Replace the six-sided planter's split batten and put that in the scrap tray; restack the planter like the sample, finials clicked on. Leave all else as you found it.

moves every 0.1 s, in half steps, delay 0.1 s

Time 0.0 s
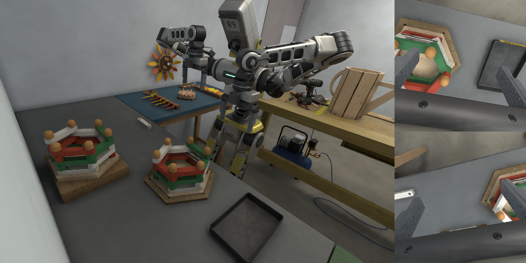C529 R501563474500600500568500426110e462519533 L540575405500600500568500426110e610507417

hold
B505500506
B516500520
B531501537
L499504494 B543502551
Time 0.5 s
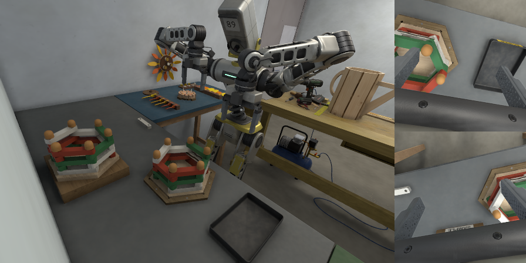C529 R500563469500600499571500429110e459519529 L542575402500600500570500429110e611507416

R499502494 B550503559
B549503559
B542502550
B529501535
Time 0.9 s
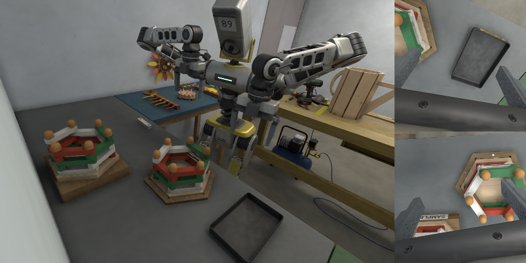C529 R497563441500600500582500442110e447519495 L549575382500600500581500442110e615507410

B513500517
hold
R501498506 L499496506
hold
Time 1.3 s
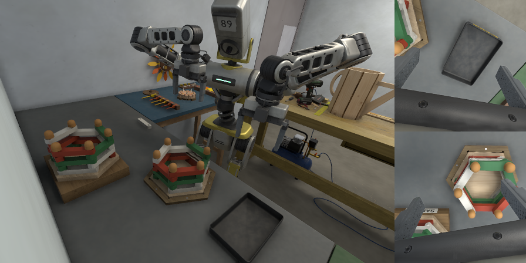C529 R497563434500600500584500446110e443519481 L552575378500600500584500446110e617507407

hold
hold
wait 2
L502500500
L505498497500498500500
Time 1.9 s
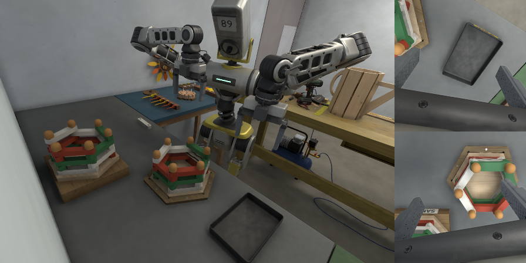C529 R497563435500600500584500446110e443519482 L552575378500600500584500446110e616507407

L511496493499496502500
L518494490499494502500
L526492488499494502500e523500511
L533488484497492503500e528500516
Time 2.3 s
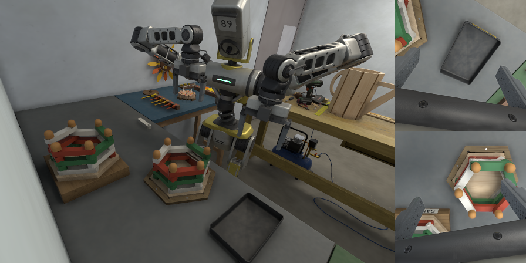C529 R497563435500600500584500446110e443519482 L554574377499600499585500448110e619508408

L540488485497490505500e535506517
L543490484499488506500e539510520
L548490485499486506500e542512521
L552492486499486506500e546518522
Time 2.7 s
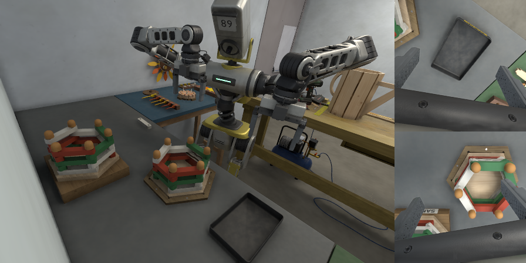C529 R497563435500600500584500446110e443519482 L562572374496600498589503454110e626509412

L555496487500486508500e551524523
L555500487500486510500e551528523
L553504492503488512500e551534523
L549510497503488514500e550542521
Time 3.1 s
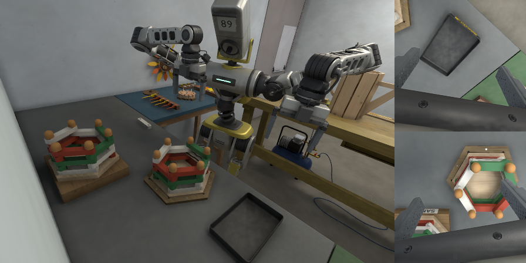C529 R497563435500600500584500446110e443519482 L574571371489599497593509464110e637514417

L543516500506490515500e547550518
L535522502506492515500e542556513
L524528505508496517500e537560510
L512532507508500519500e530564505
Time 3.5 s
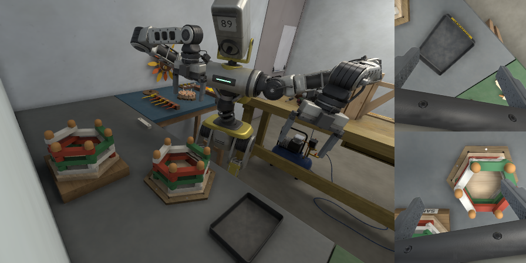C529 R497563435500600500584500446110e443519482 L583574370478597499594521472110e648525421

L500536510508502519500e525570500
L485536514508506517500e514572491
L471536515508512517500e504576481
L459534516508516517500e496574474
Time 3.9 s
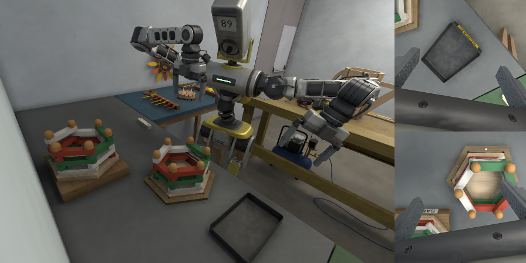C529 R497563435500600500584500446110e443519482 L583581372464593506589536472110e653540420

L446530515508518517500
Re500500500 L437526511506520515500e472564461
L427522505503522514500e462556453
L419516496499522513500e451550450
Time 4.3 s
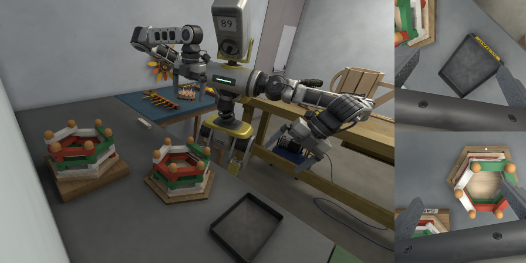C529 R497563435500600500584500446110e443519482 L572588376455588517579548463110e650555414

L411512490494522510500e440540444
L406508485491524506500e429526441
L402502484487528505500e418518441
L401500488484532504500e415502446
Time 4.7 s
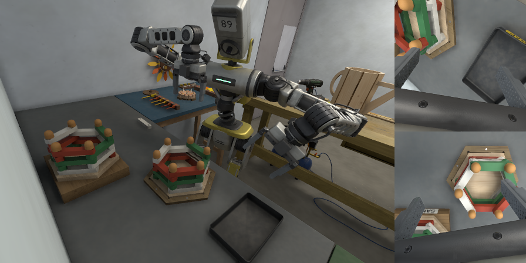C529 R497563435500600500584500446110e443519482 L553591374452585522568552448110e636564402

L403498496480540503500e414484450
L408494503477548499500e414474456
L418492511475554498500e416466464
L430490516475558498500e426456474
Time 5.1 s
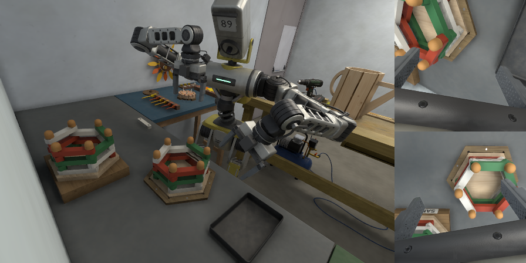C529 R497563435500600500584500446110e443519482 L532591373458588524548544424110e617562390

L441490520474560496500e429450480
Re500502500 L451490518474560494500e433446487
L460488513475558491500e439444494
L469486507475554491500e444444499
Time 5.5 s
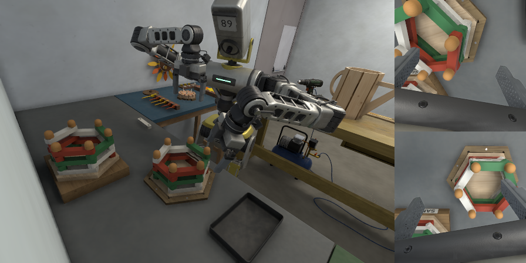C529 R497563435500600500584500446110e443519482 L519589376472593523509526404110e601552386

L476486504477550491500e449444504
L482484500479544490500e457446508
L485482497481538490500e463450511
L489484496483534490500e468456512
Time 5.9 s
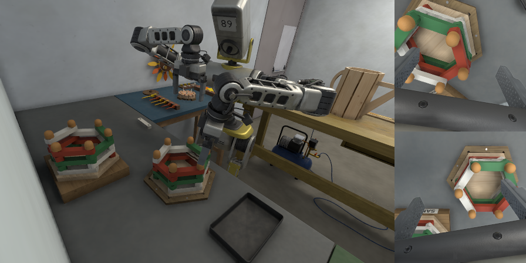C529 R497563435500600500584500446110e443519482 L513585377486598514474510404110e590539387

L492484494485530489500e470460513
L496486493488524491500e476466512
L498486492488518493500e482472510
L499490494490514494500e483480508
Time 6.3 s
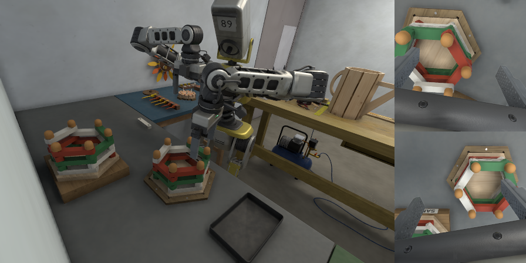C529 R497563435500600500584500446110e443519482 L511582376496600505453503412110e584531389

L499492494495510495500e489486507
hold
L500498500498502500500
hold
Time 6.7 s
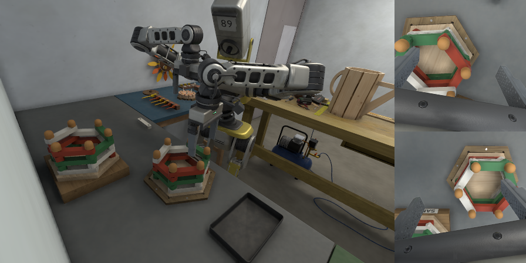C529 R497563435500600500584500446110e443519482 L511580375500600500446500416110e581527391

L500498500500500500500
hold
R500502498500500500460 L498502500500500500460
R493510489500500500460 L493508504500500500460
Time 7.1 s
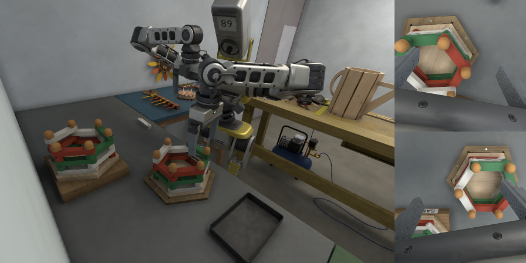C529 R497563435500600500584500446110e443519482 L511580375500600500446500416110e582527391

R484522475500500500460 L486516509500500500460
R471542455500500500480 L473532517500500500460
R461558437 L462546523500500500460
R455566428 L459558526500500500467
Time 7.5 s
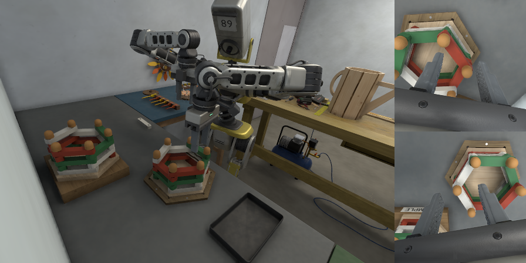C529 R493568429500600500584500446050e443523480 L508584377500600500446500416033e579529391

R452566425 L464560523e464518502
R454566425 L478548513e476514502
R454566427 L491532506
R454566427 L499518502
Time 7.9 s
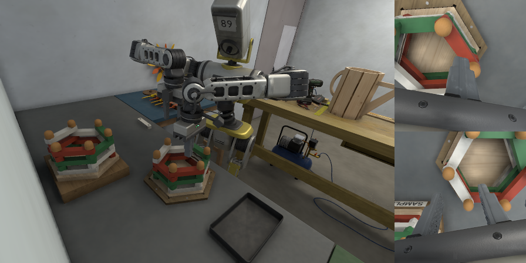C529 R484580415500600500584500446050e444532473 L501594381500600500446500416000e572533391

R456564428
R464550443
R477534462
R487516480
